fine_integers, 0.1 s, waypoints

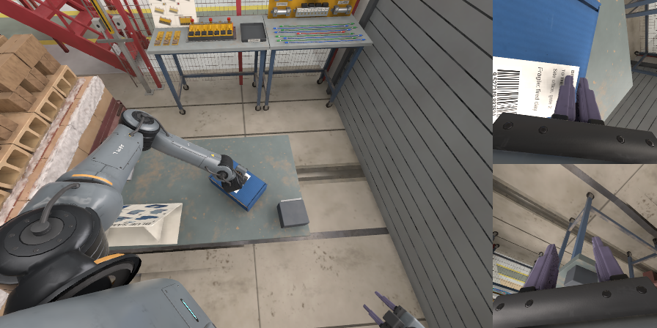R 390 -377 149, 29 34 -90, -96 10 -27, 50. L 477 313 96, 54 29 -79, 82 4 58, 8. Base. Head 41 62. Camera 208 43 892, 35 31 -88, 66 -75 0
38989,-37680,14876,-18519,19425,616,4975,47686,31284,9638,18240,20853,8860,797,0,0,0,7202,10811

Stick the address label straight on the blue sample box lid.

39028,-37665,14849,-18524,19427,615,4975,47443,31862,11225,18272,20820,8962,4795,2,11,2,7137,10828
